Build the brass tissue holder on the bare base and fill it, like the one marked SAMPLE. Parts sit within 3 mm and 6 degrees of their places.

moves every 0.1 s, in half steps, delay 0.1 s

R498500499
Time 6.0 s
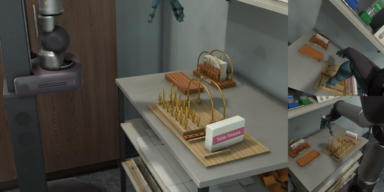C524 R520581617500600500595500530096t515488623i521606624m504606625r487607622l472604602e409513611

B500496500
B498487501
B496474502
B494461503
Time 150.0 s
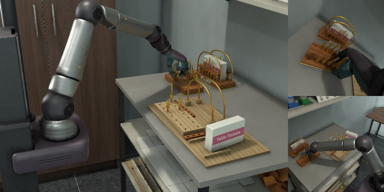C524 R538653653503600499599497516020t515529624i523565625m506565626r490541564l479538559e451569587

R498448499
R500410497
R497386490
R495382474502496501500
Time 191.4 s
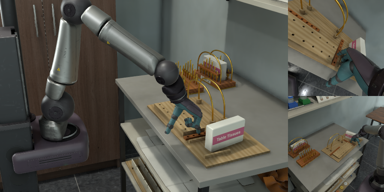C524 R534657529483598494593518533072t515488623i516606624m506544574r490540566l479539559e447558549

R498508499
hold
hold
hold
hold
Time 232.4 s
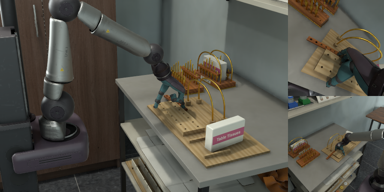C524 R526658582484599495593517532072t515488623i515607623m506543574r490540566l479540559e437556550

R498498499
R498496499
R500492497
R500476497i500499501
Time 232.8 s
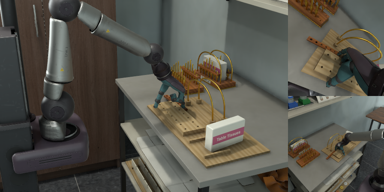C524 R525658582484599494593517532071t515488623i515606623m506543574r490540566l479540559e437556550

R500458497
R498454499
R498464499
R498480499
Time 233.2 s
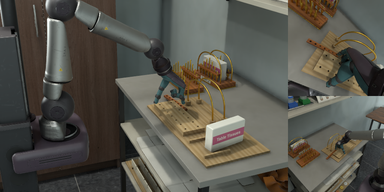C524 R525652582484598494593517532071t515488623i515605624m506543574r490540566l479540559e435556549

hold
hold
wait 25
R499498502t500502501i500499500
R501498516501496496500t501515501i500489502
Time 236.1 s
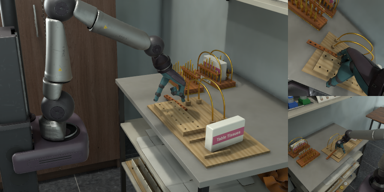C524 R526651582484598494593517532071t515488623i515605624m506543574r490540566l479540559e434556549

R505498536503494492500t501516499i500485500
R510498571505488486500t500513498i500485496
R514496602508484481500t500508493i500488489
R516496616510480477500t501511486i501488483
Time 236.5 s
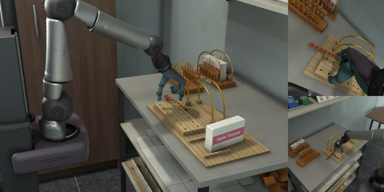C524 R526651586487599495593514535047t515504623i515589624m506543574r490540566l479540559e435556549

R514496609510482477500t501510485i501489487
R509496580508486483500t501511489i501490493
R506496548t500508496i500497500
Rt500504498i501497499m500500499r500500499l500500499
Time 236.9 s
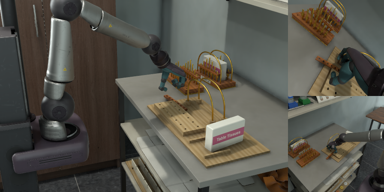C524 R529651603498600499590502544027t517516608i516575608m506543574r490540566l479540559e438556552

Rt500503500i501496500m501500500r501500500l500499500
hold
R498500499t500502500m500500501r500500501l500500501
Rt501503500
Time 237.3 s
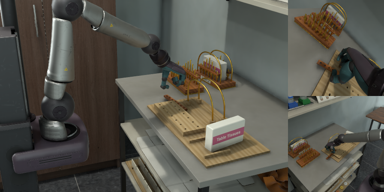C524 R530650606500600500589500546020t517522607i517570608m507543574r491540566l479539559e439556552

Rt500501499i500498499m499500500r499500500
R498500499t500502500i499500500
R500512497t500501499i500498499m500500499r500500499l500500499
R498528496t500499500i500500501r501500500
R498556496t500501500m501500500l501500500
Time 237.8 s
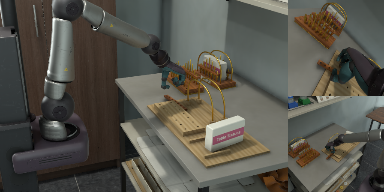C524 R530651606500600500589500545015t517525606i517568607m506543574r490540566l478539559e440557553

R496574495t500500501m500500501
R498574496t500501500r499500500
R497558498
R497536498
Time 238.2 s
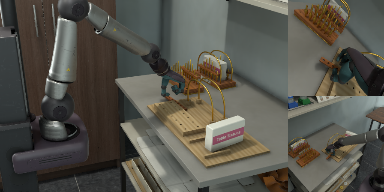C524 R530660606500600500589500545015t517525607i517568608m506543574r491540566l479539560e444558554

R498518499
hold
hold
hold
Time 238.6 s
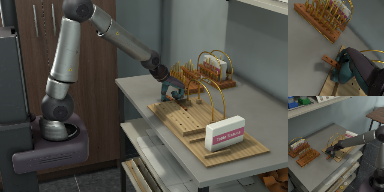C524 R530665606500600500589500545015t517526606i517568608m506543575r490540566l479539560e447558556

hold
Rt501505500i501494499
hold
Ri500495500
Rt500502500i500495500
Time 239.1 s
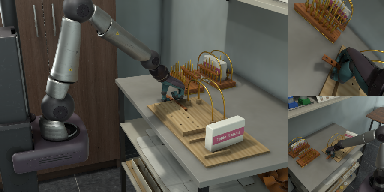C524 R530665606500600500589500545009t518530606i518563607m506543575r490540566l479539560e447558556

Ri500495500
Rt500502500i501495500
Rt500500499i500499499m500500499
R498500496t500503498i500497498m500500498r500500498l500500498
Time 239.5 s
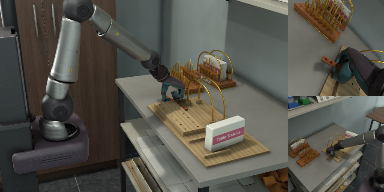C524 R530665606500600500589500545006t518531607i518560609m506543575r490540566l479539560e447558556

R498502496t501505497i501495496m500500497r500500497
Rm500500497l501500497
R498504499t500506498i501492497m500500497r500500497
R498502499m500500497r500500497l501501497
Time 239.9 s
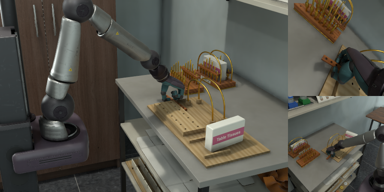C524 R530665606500600500589500546005t518532606i518561608m506543571r490540563l479539557e447558556

Rm500500497
Rm500500497r500500497l500500498
Rm500500497r500501497l500500498
hold
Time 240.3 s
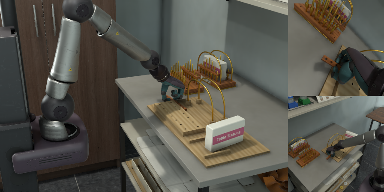C524 R530665606500600500589500545005t518532606i518561608m506543567r490540560l479540554e447558556

Rm500500497r500501498l500501498
hold
hold
R498494499m500501498r500501499l500501499
R498486499
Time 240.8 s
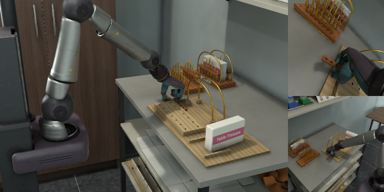C524 R530665606500600500589500545005t518532606i518561608m506543564r490541558l478541552e447558556

R498468499
R498454499i502491495m500501500r500501499
R498456499
R498470499
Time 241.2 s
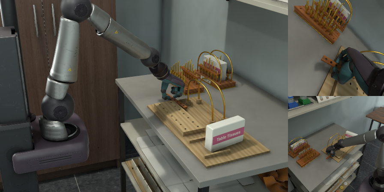C524 R530662606500600500589500546006t518532607i518560609m506545563r490542557l478542551e445558555

R498486499
hold
hold
hold
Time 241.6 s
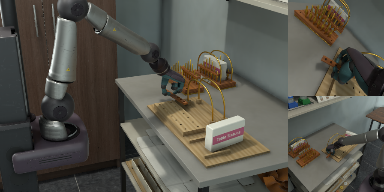C524 R530658606500600500589500545006t518532607i518560609m506545563r490542556l478542551e443557554

hold
hold
R500498497
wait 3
R500480497
R500460497
R500422497
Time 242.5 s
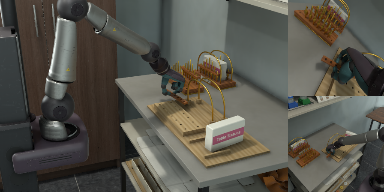C524 R530657606500600500589500546006t518532607i518560609m506545563r490542556l478542551e443557554

R500392497
R500368497500498500500
R500358500502494501500
R509370505502484501500
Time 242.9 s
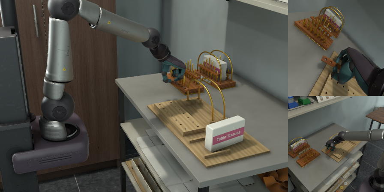C524 R530638606500600500589500546006t518532607i518560609m506545563r490542556l478542551e434556550

R520392510502472501500
R529436515500462500500
R536476518500454500500
R538508519502452501500
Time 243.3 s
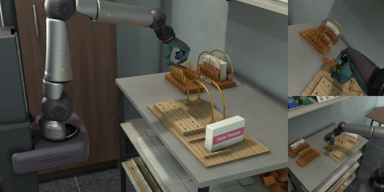C524 R533626607500600500581500558006t518532607i518560609m506545563r490542556l478542551e434556550

R541522519502450501500
R538528519502450501500
R539528518502450501500
R538528519503450500500
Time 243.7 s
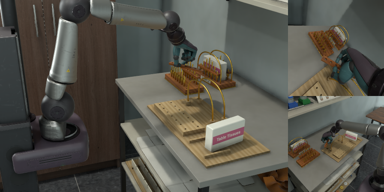C524 R539629611499600500563501578006t518532607i518560609m506545563r490542556l478542551e445558551

R538530519503450500500
R538530519501450498500
R538536519500452500500
R536558518500454500500
